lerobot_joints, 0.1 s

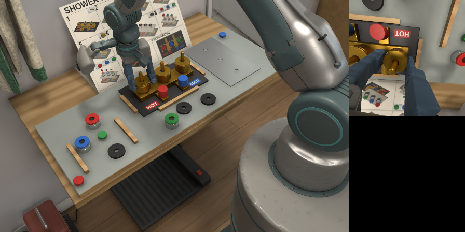R joints -14 42 100 1 38 23, 576 136 80, -1 1 -100, 17 99 1, 51. Torso joints 185. Camera -152 469 773, 57 -38 -73, -58 -81 -4
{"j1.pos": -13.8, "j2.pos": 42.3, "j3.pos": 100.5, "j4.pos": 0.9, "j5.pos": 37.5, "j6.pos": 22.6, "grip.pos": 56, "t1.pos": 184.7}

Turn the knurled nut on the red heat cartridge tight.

{"j1.pos": -13.2, "j2.pos": 43.1, "j3.pos": 98.8, "j4.pos": 0.1, "j5.pos": 37.7, "j6.pos": 54.6, "grip.pos": 44, "t1.pos": 184.7}
